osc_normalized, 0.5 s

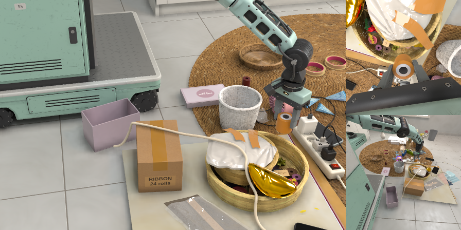R 623 -648 189, 0 0 -100, -49 87 0, 49. Camera 6 -1734 1072, 19 79 -59, 97 -22 2

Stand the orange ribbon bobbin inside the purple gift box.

[-0.079, 0.036, 0.176, 0.001, 0.002, 0.071, 0.35]
